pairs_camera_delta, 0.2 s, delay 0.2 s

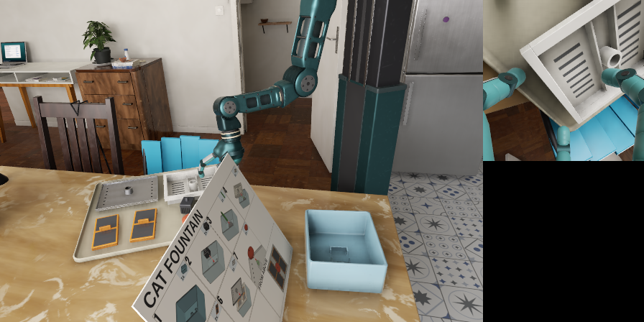R -74 47 1116, -32 70 64, -64 -65 39, 99, tips 0 -58 153, 50 29 152, -50 29 153. Base. Camera 592, -6 -89 -46

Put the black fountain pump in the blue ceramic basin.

position x=+70 y=-10 z=+14 rotation rx=+0.7 ry=+0.6 rz=-1.0 grip=+2 thumb thumb_x=+0 thumb_y=-3 thumb_z=+0 index index_x=+0 index_y=+1 index_z=+0 middle middle_x=+0 middle_y=+1 middle_z=+0 | base forward=+0 left=+0 turn_left=+0.0
